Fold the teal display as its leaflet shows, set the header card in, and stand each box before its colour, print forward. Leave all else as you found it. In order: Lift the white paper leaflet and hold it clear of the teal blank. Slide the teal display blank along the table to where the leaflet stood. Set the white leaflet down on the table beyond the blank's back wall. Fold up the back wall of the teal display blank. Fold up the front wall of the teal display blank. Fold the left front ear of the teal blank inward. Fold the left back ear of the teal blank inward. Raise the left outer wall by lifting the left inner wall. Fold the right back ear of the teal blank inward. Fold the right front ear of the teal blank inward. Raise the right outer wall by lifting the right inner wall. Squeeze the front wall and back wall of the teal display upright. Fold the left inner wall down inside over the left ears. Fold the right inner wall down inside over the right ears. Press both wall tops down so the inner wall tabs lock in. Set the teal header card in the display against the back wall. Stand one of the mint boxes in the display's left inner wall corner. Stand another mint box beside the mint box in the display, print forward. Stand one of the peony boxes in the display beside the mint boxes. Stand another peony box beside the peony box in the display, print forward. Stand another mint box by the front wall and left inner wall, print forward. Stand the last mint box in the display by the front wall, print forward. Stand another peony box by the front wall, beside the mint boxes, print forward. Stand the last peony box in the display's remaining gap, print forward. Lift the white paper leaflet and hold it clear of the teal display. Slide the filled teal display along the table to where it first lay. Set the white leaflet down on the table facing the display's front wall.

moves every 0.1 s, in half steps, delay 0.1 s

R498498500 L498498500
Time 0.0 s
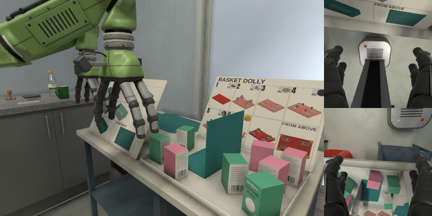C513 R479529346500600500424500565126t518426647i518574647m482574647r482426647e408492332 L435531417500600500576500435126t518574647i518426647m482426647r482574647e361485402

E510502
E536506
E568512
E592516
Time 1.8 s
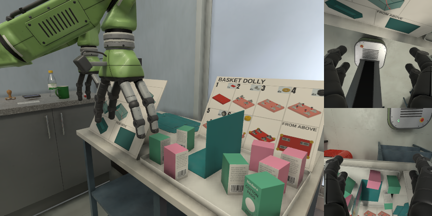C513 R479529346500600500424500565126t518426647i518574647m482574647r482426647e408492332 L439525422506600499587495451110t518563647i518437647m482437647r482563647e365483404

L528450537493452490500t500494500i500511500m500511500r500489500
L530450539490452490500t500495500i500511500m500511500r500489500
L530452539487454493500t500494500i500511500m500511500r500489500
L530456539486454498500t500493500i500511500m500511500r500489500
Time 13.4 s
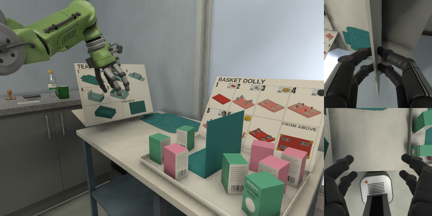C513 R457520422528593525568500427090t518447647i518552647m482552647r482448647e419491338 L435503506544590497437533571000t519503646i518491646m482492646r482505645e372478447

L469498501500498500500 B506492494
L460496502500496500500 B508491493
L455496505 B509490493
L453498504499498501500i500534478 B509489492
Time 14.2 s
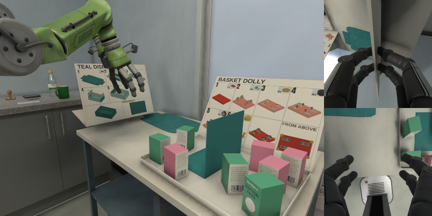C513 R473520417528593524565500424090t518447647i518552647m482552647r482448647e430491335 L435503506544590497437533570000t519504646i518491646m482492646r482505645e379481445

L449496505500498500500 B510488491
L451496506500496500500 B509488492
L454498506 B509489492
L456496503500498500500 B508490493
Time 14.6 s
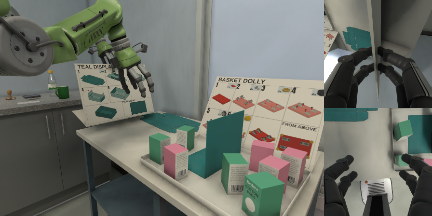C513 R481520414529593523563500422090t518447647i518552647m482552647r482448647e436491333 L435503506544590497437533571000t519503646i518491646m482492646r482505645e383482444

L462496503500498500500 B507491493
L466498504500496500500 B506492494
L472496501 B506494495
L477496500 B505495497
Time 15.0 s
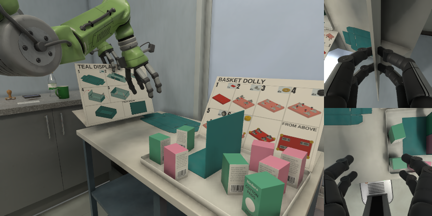C513 R487520412529593523561500421090t518447647i518552647m482552647r482448647e440491331 L436503506544590497437533571000t519504646i518491646m482492646r482505645e386482443

L483498502 B503496497
L490498500
B501499499
hold
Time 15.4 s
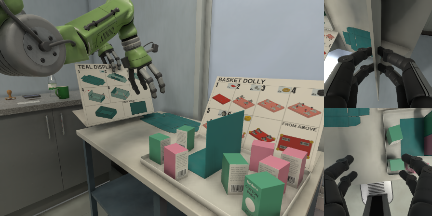C513 R488520411530593522561500421090t518447647i518552647m482552647r482448647e442491331 L436503506544590497438533571000t519503646i518491646m482492646r482505645e387482443

Li500534477r500476486
hold
hold
hold
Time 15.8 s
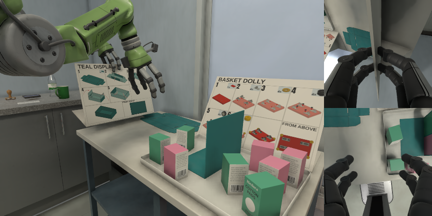C513 R488520411530593522561500421090t518447647i518552647m482552647r482448647e442491331 L436503506544590497438533571000t519504646i518491646m482492646r482505645e387482443

R500504497
R498510496e502512501 L498494496e502504504
R498518496e500522503 Le502508507
R500524497e502528504 Le503510510
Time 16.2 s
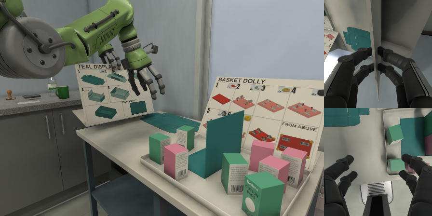C513 R488522411530593522561500421090t518447647i518552647m482552647r482448647e442494331 L436503506544590497438533571000t519504646i518491646m482492646r482505645e387483443

R501528498e500528503 Le503510510
R500532497e500528500 Le503508510
R501532496e500526500 Le502506507
R500524497e500522500 Le502504507
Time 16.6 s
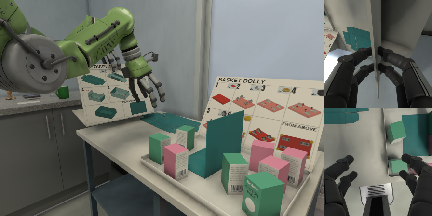C513 R488530411530593522561500421090t518447647i518552647m482552647r482448647e442500331 L436503506544590497438533571000t519504646i518491646m482492646r482505645e387485445

R500516497e500516503 Le502502504
R498510496e500512503 Le502500504
R501506496e500508503 Le502500504
R500504497e500506503 Le502500504
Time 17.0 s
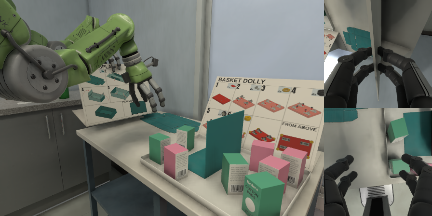C513 R488532411530593522561500421090t518447647i518552647m482552647r482448647e442503331 L436503506544590497438533571000t519504646i518491646m482492646r482505645e388486445

R500504497e502512504
R500510497e502518504
R500512497e500516503
R500510497e502510501
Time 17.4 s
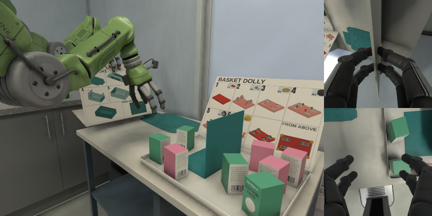C513 R488534411530593523561500421090t518447647i518552647m482552647r482448647e442506331 L436503506544590497438533571000t519504646i518491646m482492646r482505645e388487445

R500506497e502506501
R500504497e502504501
hold
hold
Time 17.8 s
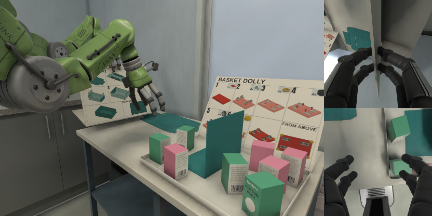C513 R488536411530593522561500421090t518447647i518552647m482552647r482448647e442507331 L436503506544590497438533571000t519504646i518491646m482492646r482505645e388487445

hold
Lt499480489i500535476
hold
hold
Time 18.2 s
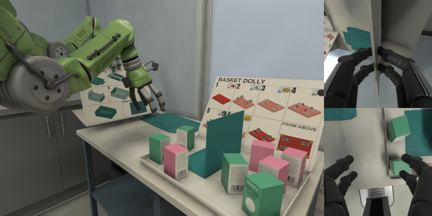C513 R488536411530593522561500421090t518447647i518552647m482552647r482448647e442507331 L436503506544590497438533571000t518504646i518491646m482492646r482505645e388487445

hold
Li500534476
Lt499480489i500533476
Lt500480488r500477487
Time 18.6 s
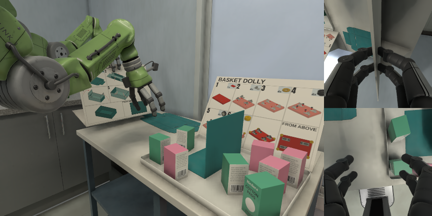C513 R488536411530593522561500421090t518447647i518552647m482552647r482448647e442507331 L436503506544590497438533571000t518504646i518491646m482492646r482505645e388487445

hold
Lt500481488i500532476
Lt500480489i500533477
hold
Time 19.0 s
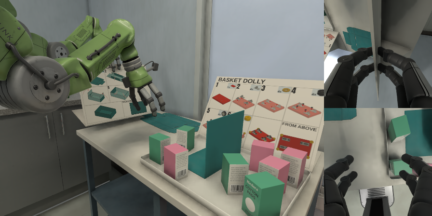C513 R488536411530593522561500421090t518447647i518552647m482552647r482448647e442507331 L436503506544590497438533571000t518504646i518491646m482492646r482505645e388487445

hold
R501504508501500498500t500505500i500497500m500497500r500503500
R504508521502500497500t500506500i500496500m500496500r500504500
R508514533505500494500
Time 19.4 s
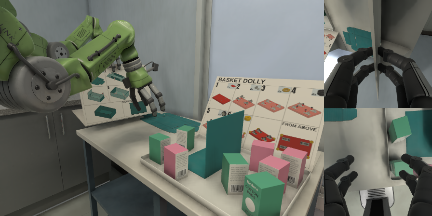C513 R489537414531592523561500421084t518451647i518550647m482550647r482450647e442507333 L436503506544590497438533571000t518504646i518492646m482492646r482505645e388487445

R509520547506500492500i500496500m500496500r500504500
R513528565507500490500i500496500m500496500r500504500
R517534580511500488500t500501500
R518538586512500487500t500503500
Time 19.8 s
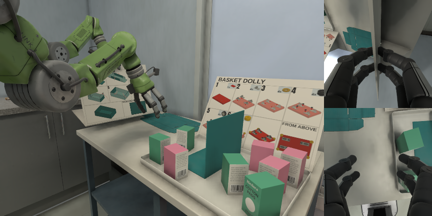C513 R492543428537589527560499420078t518453647i518546647m482546647r482454647e445508341 L436503506544590497438533571000t518504646i518492646m482492646r482505645e388487445

R518538589512502487500t500506499i500490499m500490499r500510499
R518538589512500487500t500500499i500499500m500499500r500501500
R519536587512500487500t500504500i500494500m500494500r500506500
R518536586514500485500t500499500i500504500m500504500r500496500
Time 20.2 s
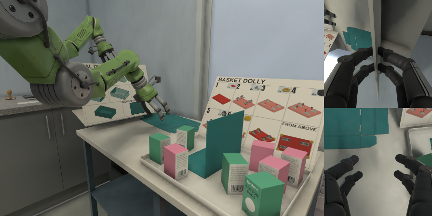C513 R497552449546582533559499420069t518456646i518541647m482541647r482459647e447508353 L436503506544590497438533571000t518504646i518492646m482492646r482505645e388487445

R518536589514500485500
R518538589512500487500t500498500
R518538586512500487500
R517542578511500488500
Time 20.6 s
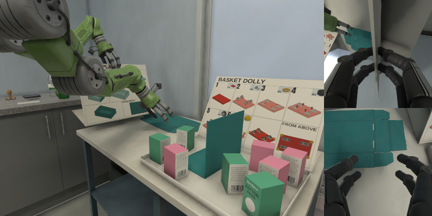C513 R501560469555574539559500419073t518455646i518544647m482544647r482456647e450503369 L436503506544590497438533571000t518504646i518492646m482492646r482505645e388487445

R513544565508498489500
R507544538506498492500
R502544511
R500534497
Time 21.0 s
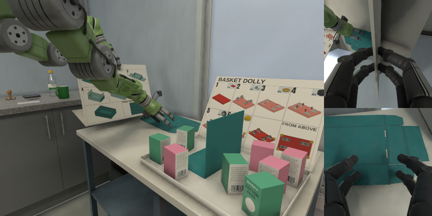C513 R503570479558569542559499419073t518455646i518544647m482544647r482456647e452494383 L436503506544590497438533571000t518504646i518492646m482492646r482505645e388487445

R499520494
R500512493r500499500
R500512490499500502500
hold
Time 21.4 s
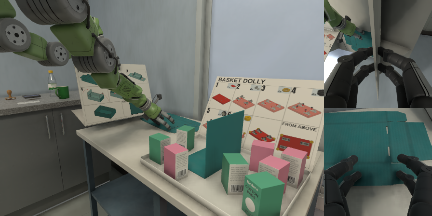C513 R503572479558569543559500420073t518455647i518544647m482545646r482457646e453492386 L436503506544590497438533571000t518504646i518492646m482492646r482505645e388487445

Rr500497501
R498512486
R489510472496496505500r500496501
R474508455494492508500m500499501r500495501
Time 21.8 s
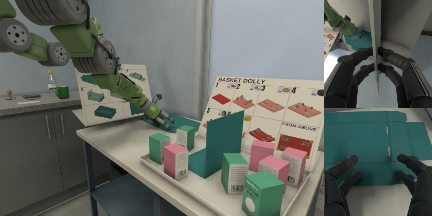C513 R502572478557570543560500420073t518455647i518544647m482545646r482456647e452495382 L436503506544590497438533571000t518504646i518492646m482492646r482505645e388487445

R465508441490488510500
R463506437490486510500
R461508438490486510500
R460508440490486510500r500501499
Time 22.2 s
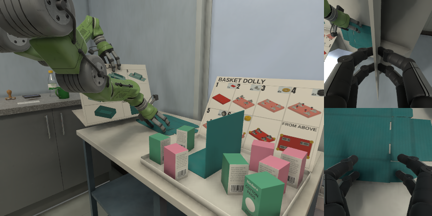C513 R494572467548576544568500426073t518455647i518544647m482544647r482452647e448506366 L436503506544590497438533571000t518504646i518492646m482492646r482505645e388487445

R460508440490486510500m500501500
R462508441489486512500r500502499
R461508443489488512500m500501500r500502500
R459508441490488510500 Lm500531480
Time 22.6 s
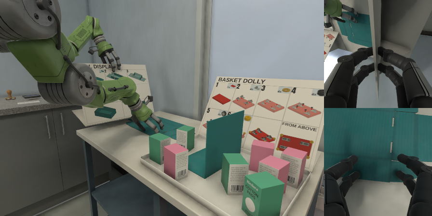C513 R486572456538582543575500434073t518455647i518544647m482545647r482454646e446510354 L436503506544590497438533571000t518504646i518492646m482492646r482505645e388487445

R457508440488486509500
R459508441487486510500
R459508441487486510500
R458508443488486509500r500501500
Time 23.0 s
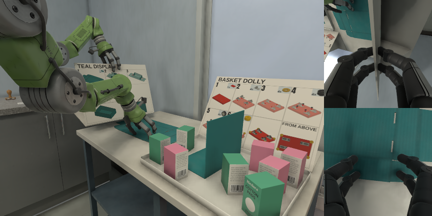C513 R477572444528588539581500442073t518455647i518544647m482545647r482454646e443512344 L436503506544590497438533571000t518504646i518492646m482492646r482505645e388487445

R458508443488486509500
R459508444487486508500r500501501
R463508452490488507500r500501501
R472504464492492507500
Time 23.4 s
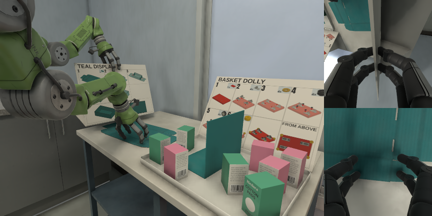C513 R468573434520591535587500450073t518455647i518544647m482546647r482455647e441512336 L436503506544590497438533571000t518504646i518492646m482492646r482505645e388487445

R482486477495500506500
R491468488498506506500
R495470496499506504500m500499500e500498503 Le500492497
Re501504506 Le497484490
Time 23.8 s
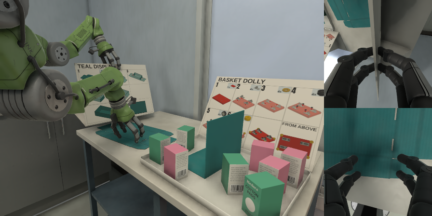C513 R466568432517593533586502448073t518455647i518544647m482545647r482456647e441512335 L436503506544590497438533571000t518504646i518492646m482492646r482505645e388486445

R500498497r500499500e500506503 Le497476488
Re500500503
hold
R497498498500504500500 L501498498500498500500
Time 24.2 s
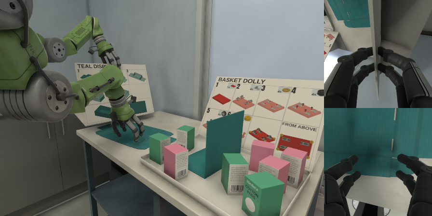C513 R466568431517593532585502448073t518455647i518544647m482545647r482455647e441512335 L436503506544590497438533571000t518504646i518492646m482492646r482505645e387483443

R488490499502530511500 L514498501500488500500
R480480500503556522500 L526496505500476500500
R474478501502568527500 L537496508498468499500
R472480501501570526500 L541496509498464499500
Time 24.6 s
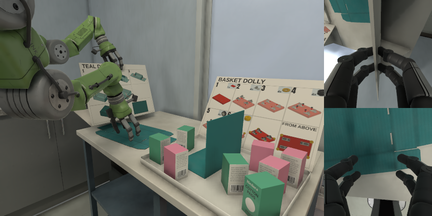C513 R462565432515595528561513422073t518455647i518544647m482545647r482455647e441512338 L441503508544590503427534560000t518504646i518492646m482492646r482505645e390486444

R472480501499572524500 L543496510498464499500
R473480500499572524500 L544496508498464496500
R473480500499572522500 L545496507498462496500
R471482498497572520500 L546496505501462496500
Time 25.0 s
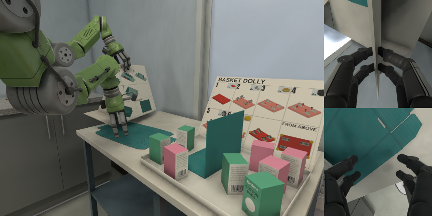C513 R455561432511597520508519402073t518455647i518544647m482545647r482455647e441511343 L451503511543589513414536537000t518504646i518492646m482492646r482505645e395488444

R473482500497572520500 L548498503501462496500
R474482501497570518500 L549498502499462494500
R482486501496552512500 L550498500499464494500
R488490499497532508500 L553496500500464493500
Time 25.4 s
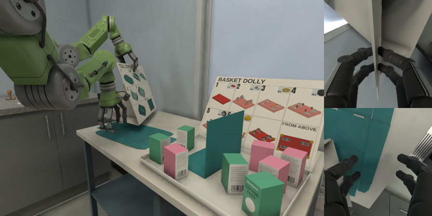C513 R450558433507599513459515410073t518455647i518544647m482545647r482455647e441509348 L462504513540588525408538511000t518504646i518492646m482492646r482505645e401489442

R494494498499514504500 L554498495500464493500
L556498492500462493500
R501500496500500500500 L558500489502462494500
L558498489503464492500
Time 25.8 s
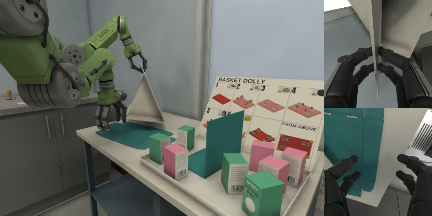C513 R449557433506599512452514413073t518455647i518544647m482545647r482455647e441509349 L475504513535586536411542486000t518504646i518492646m482492646r482505645e409489440

L560500487503466492500
L561502486503464492500
L563500483503464492500
L564502481503464492500
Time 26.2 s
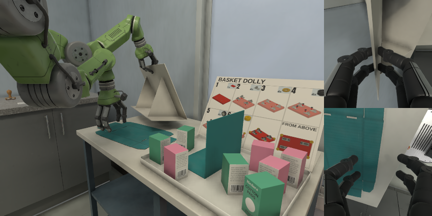C513 R449557433506599512453514413073t518455647i518544647m482545647r482455647e441509349 L488505511528584546420547463000t518504646i518492646m482492646r482505645e418487437

L498496496500500500500
hold
hold
hold
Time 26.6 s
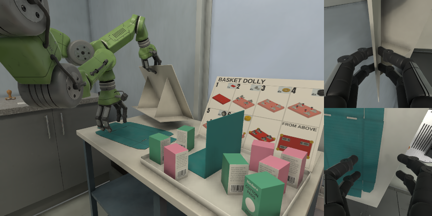C513 R449557432506599512453514413073t518455647i518544647m482545647r482455647e441509349 L488505510528584546420547463000t518504646i518492646m482493646r482506646e418487437

hold
R504498498t500501500i500499500
R514496495502502501500t500506493i500494492m500494493r500506493
R528492493502504501500t500510489i500488485m500488486r500511486
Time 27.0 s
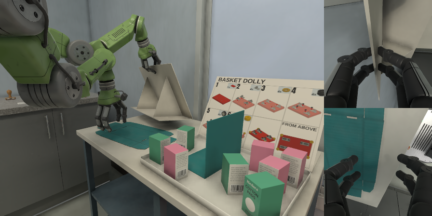C513 R451557432506599512452514413068t518458645i518542645m482543645r482457646e441509349 L488505511528584546420546463000t518504646i518492646m482493646r482506645e418487437

R547484491502506504500t500511486i500489486m500488486r500512485
R567478488505508506500t500509491i500490492m500490491r500510491 L501496496501498498500
R581476486505508506500t500506495i500491497m500490496r500510496 L516500495503492500500
R588476483505508506500i500497499 L536504492503484500500
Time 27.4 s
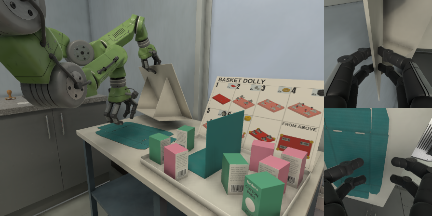C513 R464553430502599515447514416041t518471632i518527631m482528631r482472631e445509348 L490506510526584547421547461000t518504646i518491646m482493646r482506645e419486436

R590474483505510506500t500503499i500495499 L550506493503478500500
R588476483505510506500t500505500i500497500 L557510491504476501500
R574478488504508505500t500503499i500492498m500493498r500507498 L554512491506474499500
R556482489502506504500t500502500i500499500m500499500r500501500 L547514491507476498500
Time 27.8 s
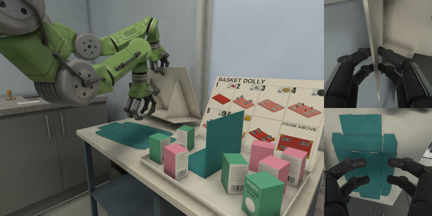C513 R483548428498598518441514421031t518475631i518522630m482522630r482478630e451507349 L501509510516583553428547449000t518504646i518491646m482493646r482506645e429479435

R536488492502504501500t500502499i500497499m500497499r500503499 L528518493504486498500
R519492494502504501500t500501501i500502501m500503501r500498501 L509522494
R507494498 L493522492501500498500
L486516489
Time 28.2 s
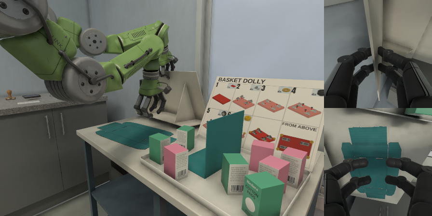C513 R489547427497598520438513423029t518477631i518522630m482522630r482478631e453506350 L505514509513582556432548445000t518504646i518491646m482493646r482506645e432478434

L482510487
Rr500499500 L482508484
L483510482
L484510485
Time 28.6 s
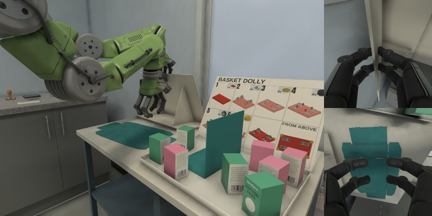C513 R489547427497598519438513423030t518476631i518522631m482523631r482477631e453506350 L502517506514582556432549445000t518504646i518491646m482493646r482506646e429483432

Rt500501499 L484510488
L486510489t500479488i500533478
hold
hold
